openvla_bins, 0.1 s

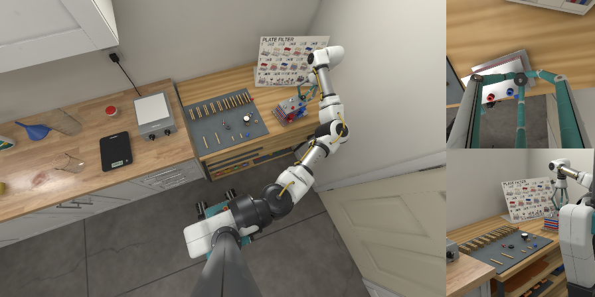R 496 -317 1037, 0 36 93, 94 33 -13, 24, tips 0 -18 198, 17 7 199, -15 11 199. Base. Camera 973, -1 -36 -93

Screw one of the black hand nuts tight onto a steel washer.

128 128 128 128 133 140 13 128 128 128 127 129 128 127 127 128 128 128 128
